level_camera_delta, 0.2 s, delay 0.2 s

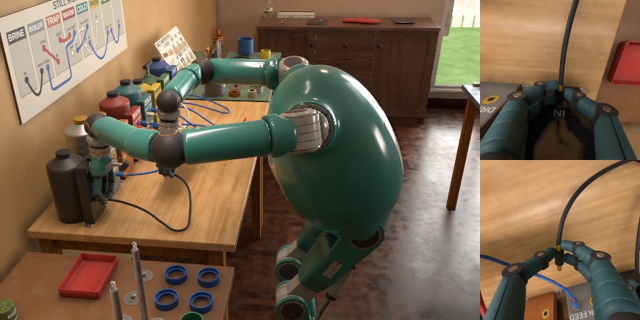R -238 734 1371, -6 100 -4, -38 -6 -92, 7, tips 0 -14 145, 12 9 147, -12 11 147. L -421 754 1249, -7 100 0, -12 -1 -99, 7, tips 0 13 144, 12 -10 146, -12 -13 146. Base. Camera 821, -1 45 89, 100 2 0

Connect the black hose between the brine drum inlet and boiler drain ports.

R499501500500500500493t500525487i500480490m500480491 L497499500500500502493t500480489i500516491m500517492 B500500500
